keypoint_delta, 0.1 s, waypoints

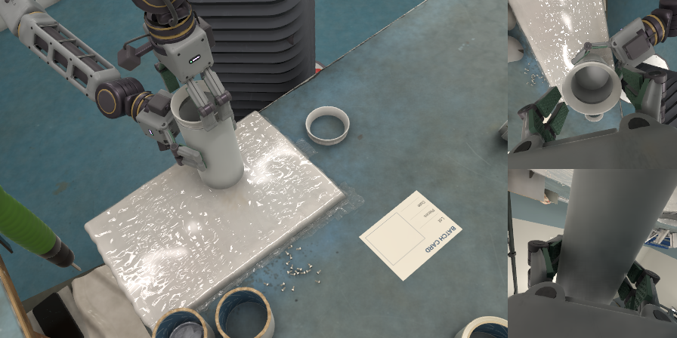R -149 630 473, 85 -1 -53, 53 -1 85, 89. L -155 528 478, 0 100 1, -62 0 79, 99. Camera 742, -10 84 54, 99 12 0

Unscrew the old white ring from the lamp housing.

R501500500504501508494498491 L500500500500499501499500500
